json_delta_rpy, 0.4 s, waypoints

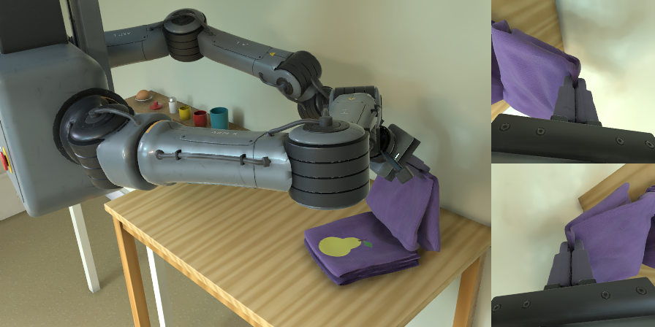R 623 -337 226, 78 -8 -61, -60 14 -79, 7. L 648 -234 219, 74 -29 -61, 60 -15 79, 6. Base. Camera -162 -980 777, 45 76 -47, 85 -53 -5

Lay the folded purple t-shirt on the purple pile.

{"right": {"position": {"x": -86.7, "y": 17.8, "z": -13.8}, "rotation": {"roll": 0.7, "pitch": 3.8, "yaw": -0.5}, "grip": 0.04}, "left": {"position": {"x": -85.8, "y": 19.0, "z": -13.5}, "rotation": {"roll": 0.8, "pitch": 3.5, "yaw": -0.2}, "grip": 0.05}, "base": {"forward": 0.2, "left": -0.2, "turn_left": 0.0}}
